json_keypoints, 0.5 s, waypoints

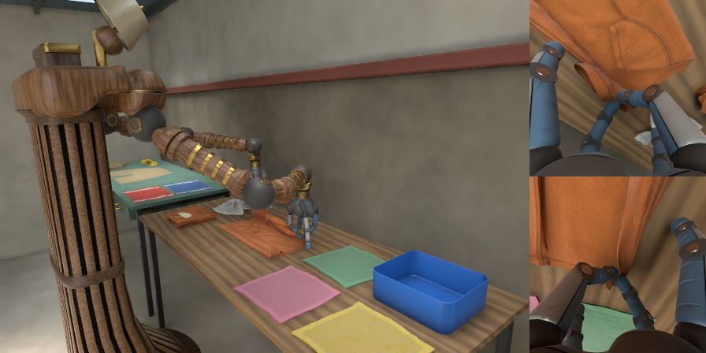R 681 -388 45, 0 0 -100, 81 -59 0, 0, tips 0 -13 177, 116 0 177, 0 6 174, -116 0 177. L 695 -46 134, 1 0 -100, -100 9 -1, 0, tips 0 12 175, 116 0 177, 0 -8 173, -116 0 177. Base. Camera -379 -1419 649, 62 75 -22, 77 -64 -4
{"right": {"points": [680.6, -388.5, 165.1, 672.5, -382.2, 45.1, 688.7, -394.1, 45.1], "thumb": [0.0, -12.5, 177.2], "index": [115.8, -0.1, 176.8], "middle": [0.2, 6.5, 174.1], "ring": [-115.5, 0.0, 177.1]}, "left": {"points": [693.7, -45.5, 254.1, 684.5, -44.8, 134.0, 704.7, -46.7, 134.1], "thumb": [0.0, 12.2, 175.3], "index": [115.7, 0.0, 177.2], "middle": [0.0, -7.7, 172.7], "ring": [-115.9, 0.0, 177.3]}, "base": [0.0, 0.0, 0.000]}

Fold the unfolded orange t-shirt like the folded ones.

{"right": {"points": [648.9, -384.7, 173.0, 640.9, -378.3, 53.1, 656.9, -390.3, 53.0], "thumb": [0.0, 3.6, 166.6], "index": [115.4, 0.0, 177.0], "middle": [0.0, -12.2, 161.0], "ring": [-115.0, 0.0, 176.7]}, "left": {"points": [642.2, -40.7, 245.9, 632.3, -40.0, 125.9, 652.2, -41.8, 125.9], "thumb": [0.0, -0.8, 167.1], "index": [115.3, 0.0, 177.3], "middle": [0.0, 7.9, 162.3], "ring": [-115.8, 0.0, 177.3]}}
